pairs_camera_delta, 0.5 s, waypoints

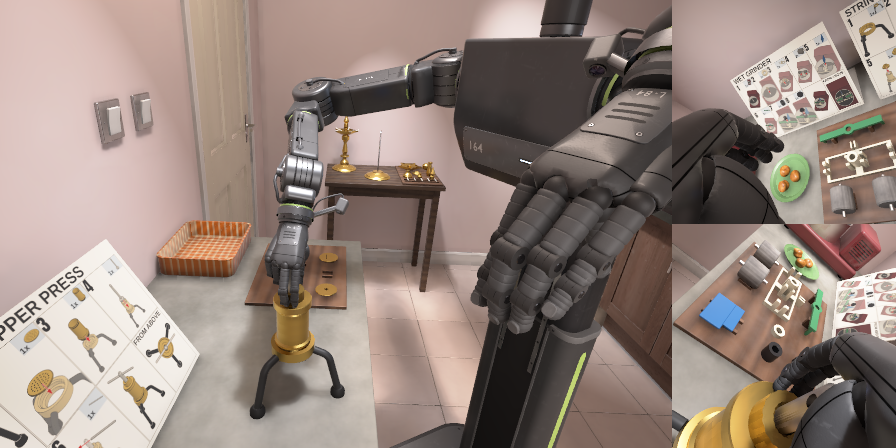R -71 116 687, -3 91 42, -17 41 -90, 46, tips 12 10 104, 20 69 105, 5 69 105, -9 34 51, -18 33 47. L 134 34 248, -4 92 40, 91 -14 40, 81, tips 13 10 103, 18 -89 104, 3 -90 105, -11 -90 102, -24 -88 86. Base. Camera 599, 4 -92 -40

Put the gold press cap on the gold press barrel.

R: position x=-4 y=-2 z=-1 rotation rx=+1.0 ry=-54.7 rz=-24.6 grip=-10 thumb thumb_x=+0 thumb_y=+5 thumb_z=+0 index index_x=+0 index_y=-4 index_z=+0 middle middle_x=+0 middle_y=-4 middle_z=+0 ring ring_x=+0 ring_y=+0 ring_z=+3 little little_x=+1 little_y=+0 little_z=+3 | L: position x=+0 y=+1 z=+0 rotation rx=+0.1 ry=+0.0 rz=+0.0 | base forward=+0 left=+0 turn_left=+0.0
